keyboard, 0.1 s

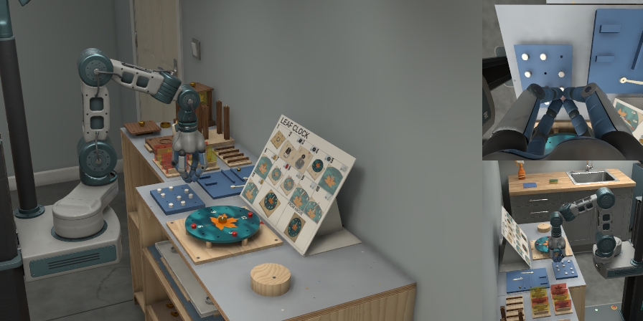R -164 797 1834, 0 100 1, 94 0 -35, 9, tips 0 -13 157, 14 0 157, 0 15 157, -14 0 157. Base. Camera 871, 0 38 93, 100 0 0

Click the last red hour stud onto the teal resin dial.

> d10 r1 s20 x9
